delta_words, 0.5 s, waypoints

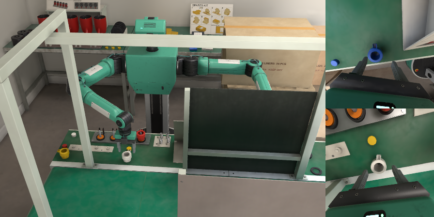R -221 1216 1379, -1 100 -1, 99 0 -13, 72. L 569 1205 1502, -1 100 0, -91 -1 42, 72. Base. Camera 1293, -1 56 83, 100 2 0

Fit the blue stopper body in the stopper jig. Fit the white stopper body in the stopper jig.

R right 0 tipaway 0 L right 15 down 10 near 8 tipaway 0 B500500500
